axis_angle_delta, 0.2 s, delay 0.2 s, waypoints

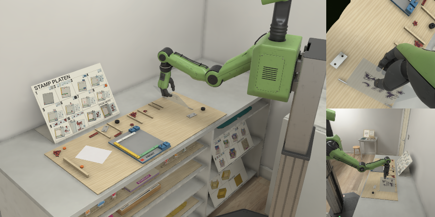R 585 -237 135, -20 -60 -77, 25 73 -64, 20, tips 15 38 125, 23 73 125, 6 73 126, -10 40 66. Base. Camera -118 1497 1067, 35 -80 -49, -91 -41 2

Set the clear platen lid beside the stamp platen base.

position: 0.1 0.0 0.0; rotation: 0.95 -0.30 -0.10 0.8; gripper: 0.5; thumb: 0.1 1.4 -0.5; index: 0.0 -0.7 -0.1; middle: 0.0 -0.7 -0.2; ring: 0.0 0.1 -0.1
base: 0.0 0.0 0.0
